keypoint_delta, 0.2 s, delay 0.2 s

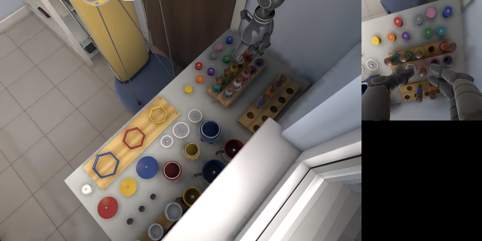R 228 691 520, 0 100 -1, 87 1 49, 35, tips 0 -29 176, 15 28 178, -15 28 178. Base. Camera 1655, -4 94 35, 100 4 0

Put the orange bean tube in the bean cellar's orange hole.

R527495478506500485492500518t500501500i500500500m500500500 B500500500
